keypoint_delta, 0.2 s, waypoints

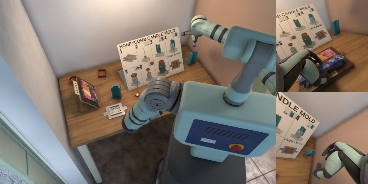R 327 801 978, 11 99 -9, 21 6 98, 16, tips 14 20 91, 14 60 92, 5 36 62. L 258 1043 788, 39 90 18, 35 3 -94, 8, tips 15 -25 90, 15 -52 91, 5 -38 53. Base. Camera 1077, 0 79 61, 100 0 0

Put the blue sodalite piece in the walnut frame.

R499500500500500496502500504t500500500i500500500m500500500 L499508498497500510502500495t501494498i501505498m500500500 B500500500
